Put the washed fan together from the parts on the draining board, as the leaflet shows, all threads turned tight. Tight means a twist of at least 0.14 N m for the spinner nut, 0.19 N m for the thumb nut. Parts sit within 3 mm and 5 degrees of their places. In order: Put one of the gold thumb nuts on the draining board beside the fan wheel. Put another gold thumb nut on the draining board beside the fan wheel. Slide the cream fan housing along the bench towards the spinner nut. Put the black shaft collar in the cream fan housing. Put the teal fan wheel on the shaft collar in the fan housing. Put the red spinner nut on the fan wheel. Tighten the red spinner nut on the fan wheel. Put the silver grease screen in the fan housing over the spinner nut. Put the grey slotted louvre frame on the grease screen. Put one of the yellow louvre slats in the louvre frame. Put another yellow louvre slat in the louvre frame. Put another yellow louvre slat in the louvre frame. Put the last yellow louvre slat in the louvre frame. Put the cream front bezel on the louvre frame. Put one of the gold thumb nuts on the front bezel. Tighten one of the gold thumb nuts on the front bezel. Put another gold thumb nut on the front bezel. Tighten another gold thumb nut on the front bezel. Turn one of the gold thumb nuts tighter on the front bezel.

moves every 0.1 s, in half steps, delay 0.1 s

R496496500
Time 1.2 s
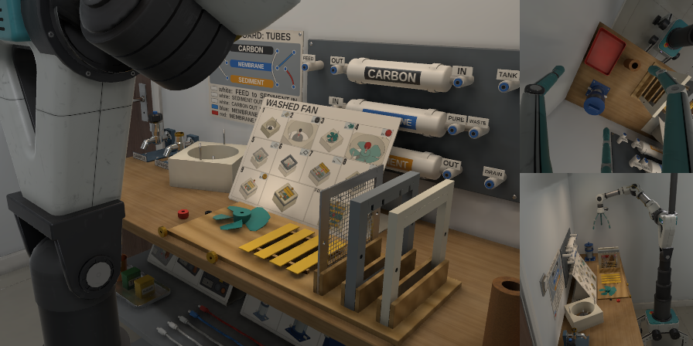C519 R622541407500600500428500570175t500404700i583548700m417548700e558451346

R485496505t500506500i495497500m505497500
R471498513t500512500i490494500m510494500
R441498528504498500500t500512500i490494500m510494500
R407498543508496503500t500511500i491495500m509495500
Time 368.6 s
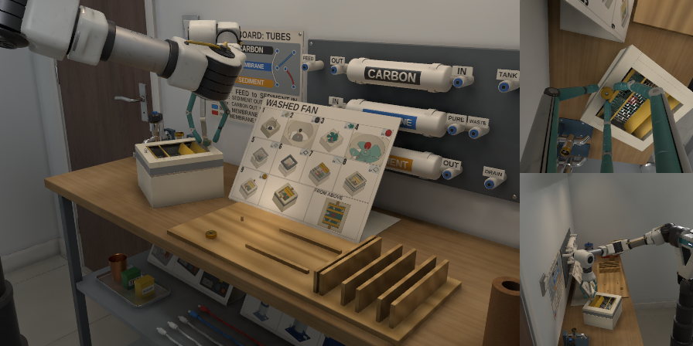C519 R462594598500600500411500454037t500476699i523511699m480514699e474534511

R498496498i499501500
hold
hold
R496494500
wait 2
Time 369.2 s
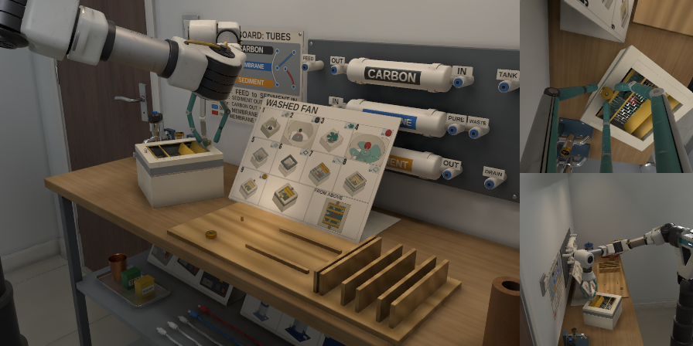C519 R462594598500600500411500454039t500474700i522513699m478513699e474534511

hold
R499488494500498500500
R497476486500492500500t500502500i498499500m502499500
R500460462500478500500t500504499i496498499m504497499
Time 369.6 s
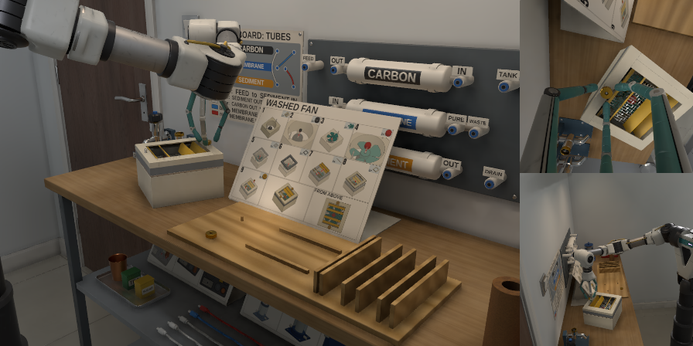C519 R462593598500600500412500453038t500474700i522513699m478513699e475533511

R500454436500462500500t500502500i499499500m501499500
R503456406500446500500t500503499i497498499m503498499
R505464386500432500500t500499501i501501501m499501501
R508474376500424500500
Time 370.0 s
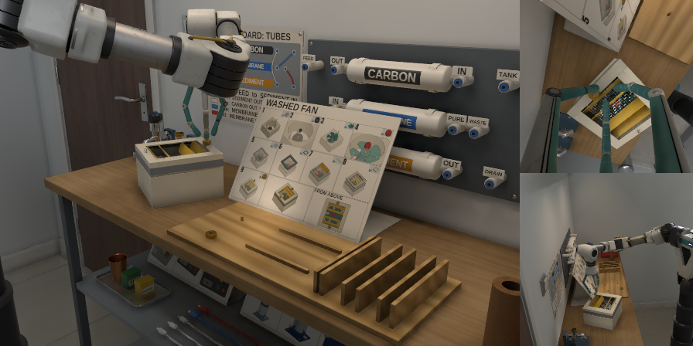C519 R463587589500600500421500438032t500477699i520511699m480511699e479531503

R510484374500420502500i501501501
R512496375500420502500
R514506377500420502500
R514518379500420500500
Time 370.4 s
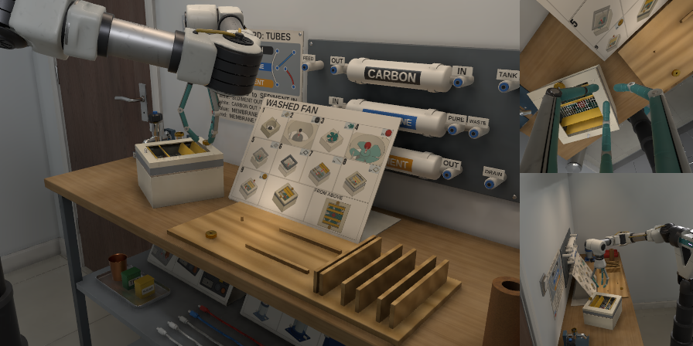C519 R465584566500600501462501408034t500476700i520512700m480512700e486527483

R514526379500420500500
R514536381500420500500
R514542381500420500500
R512548381500420500500
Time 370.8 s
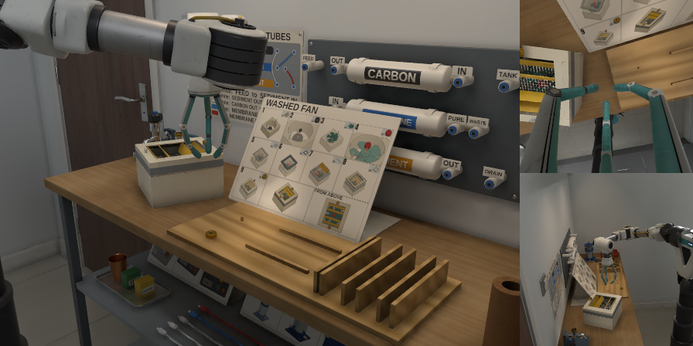C519 R468589546500600502507502400034t500476700i520512700m480512700e488520461

R510552380500420500500
R510556380500420500500
R510556380500420498500
R509558384498422498500
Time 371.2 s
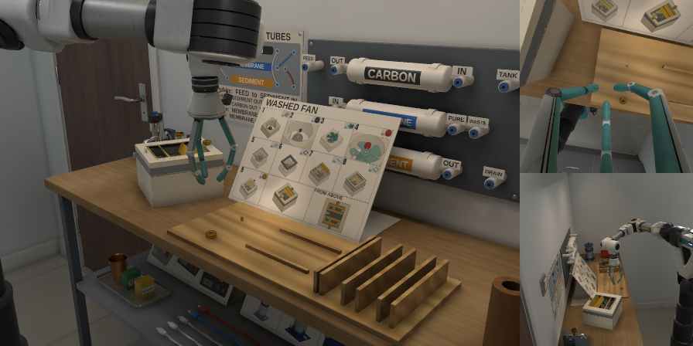C519 R470599526499600502551502414034t500476700i520512700m480512700e486509441

R508556392498428498500
R506556414498442500500
R504554440498460500500
R501546466498476500500
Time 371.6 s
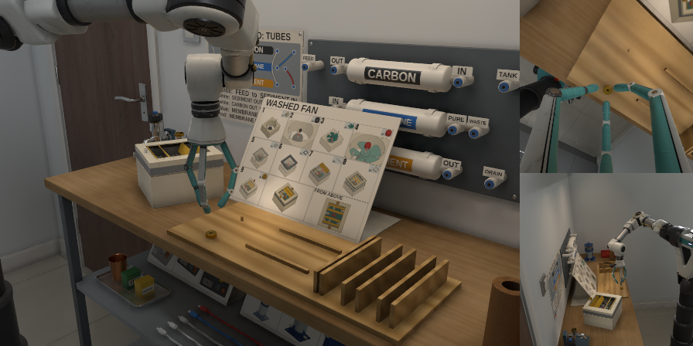C519 R472609509500600501580500441034t500476700i520512700m480512700e482497430

R497534486
R496518496
hold
hold
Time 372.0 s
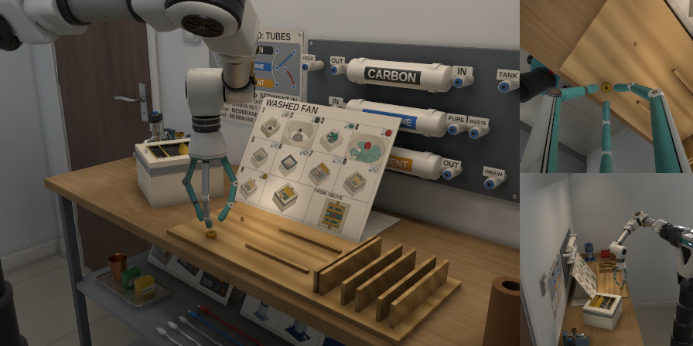C519 R473614506500600500585500447034t500476700i520512700m480512700e482496430

hold
R496506500
R496514500
R496524500
R498530498
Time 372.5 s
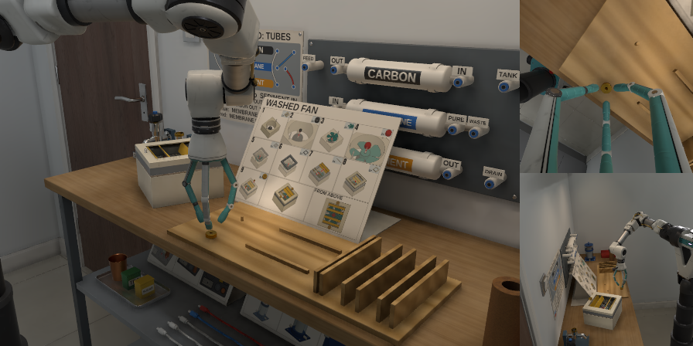C519 R472615506500600500585500447034t500476700i520512700m480512700e482497430

R498532500
R496530500
R496522500
R498516498
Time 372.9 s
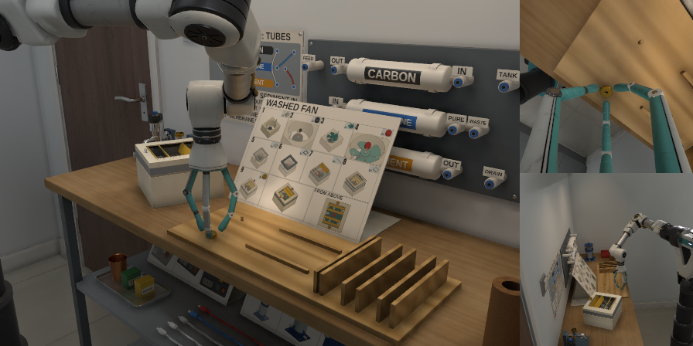C519 R472621506500600500585500447034t500476700i520512700m480512700e483500432

hold
R496502500
hold
Rt500504500i497498500m503498500
Rt500506500i495497500m505497500
